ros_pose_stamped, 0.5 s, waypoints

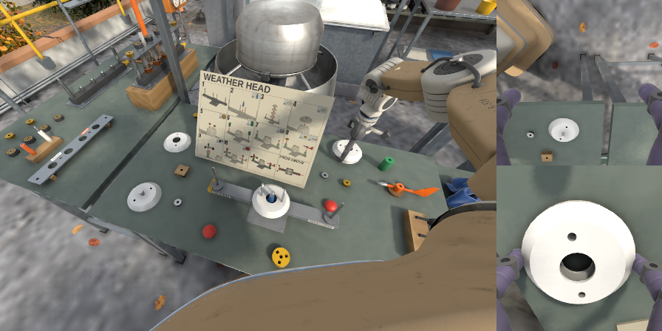R 409 -566 19, 0 0 -100, -52 85 0, 100, tips 0 -61 147, 0 56 147. L 322 410 252, 0 0 -100, 63 78 0, 119, tips 0 68 146, 0 -68 147. Base. Camera 85 -28 602, 55 -22 -81, -37 -93 0
right_pose: {position: {x: 0.4086, y: -0.5658, z: 0.0187}, orientation: {x: -0.272, y: 0.962, z: 0.000, w: 0.000}}
right_gripper: {position: 0.1000}
right_thumb: {thumb_x: 0.0000, thumb_y: -0.0606, thumb_z: 0.1468}
right_index: {index_x: 0.0000, index_y: 0.0560, index_z: 0.1469}
left_pose: {position: {x: 0.3224, y: 0.4100, z: 0.2523}, orientation: {x: 0.332, y: 0.943, z: 0.000, w: 0.001}}
left_gripper: {position: 0.1187}
left_thumb: {thumb_x: 0.0000, thumb_y: 0.0677, thumb_z: 0.1459}
left_index: {index_x: 0.0000, index_y: -0.0676, index_z: 0.1466}
base: {forward: 0.0000, left: 0.0000, turn_left: 0.000}

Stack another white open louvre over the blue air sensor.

right_pose: {position: {x: 0.4044, y: -0.5518, z: 0.0894}, orientation: {x: -0.271, y: 0.962, z: -0.007, w: 0.029}}
right_gripper: {position: 0.0850}
right_thumb: {thumb_x: 0.0000, thumb_y: -0.0512, thumb_z: 0.1476}
right_index: {index_x: 0.0000, index_y: 0.0423, index_z: 0.1477}
left_pose: {position: {x: 0.3224, y: 0.4098, z: 0.2525}, orientation: {x: 0.332, y: 0.943, z: 0.000, w: 0.001}}
left_gripper: {position: 0.1183}
left_thumb: {thumb_x: 0.0000, thumb_y: 0.0676, thumb_z: 0.1460}
left_index: {index_x: 0.0000, index_y: -0.0681, index_z: 0.1467}
